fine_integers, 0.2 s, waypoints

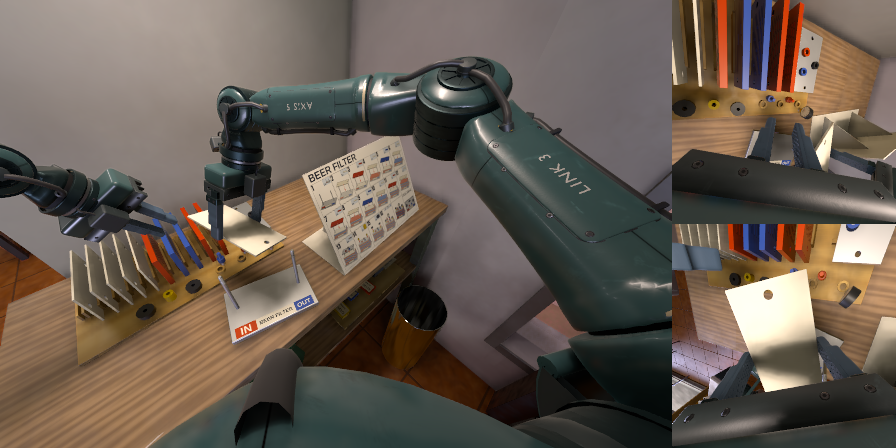R 478 102 203, -18 29 -94, 73 -60 -32, 87. L 508 250 202, 38 -38 -84, 33 -80 50, 25. Base. Camera 111 -17 502, 73 -16 -67, -21 -98 0
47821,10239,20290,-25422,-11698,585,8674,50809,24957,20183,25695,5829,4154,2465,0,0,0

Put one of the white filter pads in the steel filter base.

46150,9453,19220,-24180,-15913,373,7961,57222,24028,16245,28525,7188,4155,2465,-5,2,0
